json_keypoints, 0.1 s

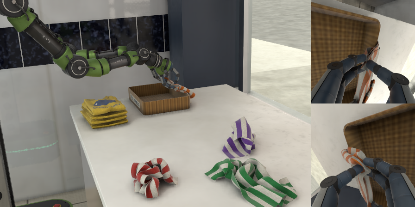R 807 -73 112, 44 5 -89, -89 14 -43, 0, tips 0 -7 142, 12 8 143, -12 7 146. L 808 73 112, 45 -4 -89, 89 4 45, 0, tips 0 13 144, 12 -2 145, -12 0 146. Base. Camera 132 -1916 644, 28 91 -30, 95 -31 -5
{"right": {"points": [753.5, -79.3, 219.8, 815.6, -74.5, 116.7, 797.8, -71.6, 108.1], "thumb": [0.0, -7.2, 142.4], "index": [11.5, 8.3, 143.4], "middle": [-11.5, 6.6, 145.9]}, "left": {"points": [754.3, 78.1, 219.3, 816.9, 73.5, 116.6, 799.0, 72.6, 107.7], "thumb": [0.0, 13.3, 143.7], "index": [11.5, -1.8, 145.3], "middle": [-11.5, -0.2, 146.2]}, "base": [0.0, 0.0, 0.000]}

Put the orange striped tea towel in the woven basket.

{"right": {"points": [736.3, -80.8, 207.1, 793.1, -75.2, 101.1, 774.5, -72.4, 93.2], "thumb": [0.0, 9.9, 132.8], "index": [11.5, -1.1, 138.8], "middle": [-11.5, -11.3, 137.3]}, "left": {"points": [737.5, 77.6, 206.7, 794.8, 73.4, 100.8, 776.4, 72.5, 92.8], "thumb": [0.0, -7.7, 133.3], "index": [11.5, 13.6, 136.7], "middle": [-11.5, 17.2, 136.5]}, "base": [0.0, 0.1, 0.000]}
